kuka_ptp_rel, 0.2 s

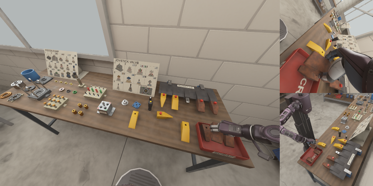R joints 38 82 -58 97 118 -43 -92, 436 -348 135, 34 -7 -94, 20 98 0, 38, tips 12 15 105, 21 65 105, 7 65 106, -9 36 47, -18 35 43. Torso joints 788. Base. Camera 130 16 651, 68 17 -71, 25 -97 0

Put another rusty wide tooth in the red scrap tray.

PTP_REL {A1 -0.45, A2 0.19, A3 0.49, A4 -1.83, A5 2.38, A6 -1.66, A7 -3.58}
GRIP(22.7)
